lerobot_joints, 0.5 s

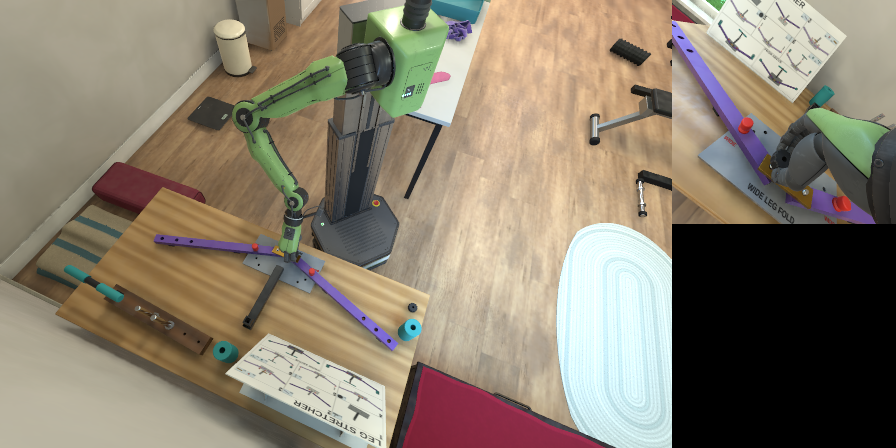R joints -44 58 107 -45 90, 278 -468 78, 1 0 -100, 75 -66 1, 24, tips 15 27 124, 23 66 125, 6 66 125, -10 43 55. Torso joints 814. Base. Camera 731 -581 1139, -41 25 -88, 43 90 5
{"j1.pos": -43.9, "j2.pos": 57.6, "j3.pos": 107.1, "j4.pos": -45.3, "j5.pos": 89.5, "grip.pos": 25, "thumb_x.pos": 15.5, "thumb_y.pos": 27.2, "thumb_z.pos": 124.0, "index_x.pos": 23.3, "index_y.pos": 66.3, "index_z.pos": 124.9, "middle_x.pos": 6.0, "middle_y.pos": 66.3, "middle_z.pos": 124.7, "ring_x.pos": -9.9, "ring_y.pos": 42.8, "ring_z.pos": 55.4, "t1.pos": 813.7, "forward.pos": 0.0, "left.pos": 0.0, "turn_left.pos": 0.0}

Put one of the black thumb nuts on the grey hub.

{"j1.pos": -41.3, "j2.pos": 53.9, "j3.pos": 104.7, "j4.pos": -44.5, "j5.pos": 86.4, "grip.pos": 10, "thumb_x.pos": 18.9, "thumb_y.pos": 60.2, "thumb_z.pos": 111.0, "index_x.pos": 21.1, "index_y.pos": 48.5, "index_z.pos": 118.9, "middle_x.pos": 5.6, "middle_y.pos": 49.8, "middle_z.pos": 117.8, "ring_x.pos": -9.9, "ring_y.pos": 41.9, "ring_z.pos": 55.9, "t1.pos": 813.7, "forward.pos": 0.2, "left.pos": 0.0, "turn_left.pos": 0.0}
